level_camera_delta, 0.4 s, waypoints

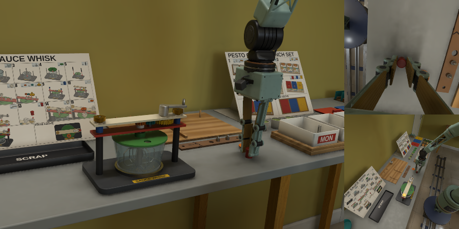R 263 408 1097, 0 100 0, -49 0 87, 25. Base. Camera 1303, 2 28 96, 100 -6 0

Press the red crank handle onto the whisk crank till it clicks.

R500485500500500500476 B500500500
